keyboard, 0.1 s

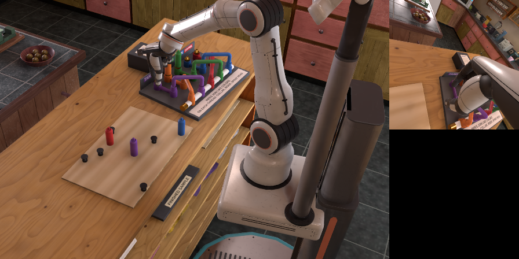R -105 1072 1544, -1 100 2, -35 -2 94, 21, tips 21 36 177, 22 97 178, 9 60 103, -14 58 93, -30 55 84. Base. Camera 1234, 3 65 76, 100 -5 0

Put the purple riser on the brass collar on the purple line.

> a5 f4 s22 q1 x1 middle 0 1 1
